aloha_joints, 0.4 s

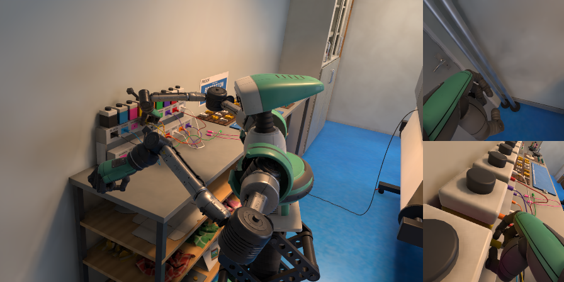R joints 114 43 -106 70 63 -103 139, 630 -409 141, 31 -13 -94, -36 -93 1, 6, tips 16 33 106, 18 63 108, 6 45 63, -10 43 56, -22 41 51. L joints 122 89 -92 129 66 -76 68, 488 337 222, 24 -11 -96, -89 -41 -18, 13, tips 17 -27 106, 17 -67 108, 6 -43 74, -10 -40 66, -22 -39 60. Torso joints 211. Base. Camera 109 1122 756, 11 -92 -39, -98 -16 9
[2.137, 1.562, -1.599, 2.244, 1.147, -1.325, 1.188, 0.13, 0.017, -0.027, 0.106, 0.017, -0.067, 0.108, 0.006, -0.043, 0.074, -0.010, -0.040, 0.066, -0.022, -0.039, 0.060, 1.986, 0.744, -1.856, 1.221, 1.106, -1.801, 2.434, 0.06, 0.016, 0.033, 0.106, 0.018, 0.063, 0.108, 0.006, 0.045, 0.063, -0.010, 0.043, 0.056, -0.022, 0.041, 0.051, 0.211, 0.000, 0.000, 0.000]

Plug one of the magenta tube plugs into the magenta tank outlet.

[2.138, 1.563, -1.599, 2.245, 1.147, -1.326, 1.188, 0.13, 0.017, -0.027, 0.107, 0.017, -0.067, 0.108, 0.006, -0.043, 0.074, -0.010, -0.040, 0.066, -0.021, -0.039, 0.060, 1.998, 0.767, -1.852, 1.261, 1.106, -1.818, 2.443, 0.15, 0.017, 0.027, 0.106, 0.017, 0.067, 0.108, 0.006, 0.044, 0.073, -0.010, 0.041, 0.064, -0.021, 0.039, 0.058, 0.212, 0.000, 0.000, 0.000]
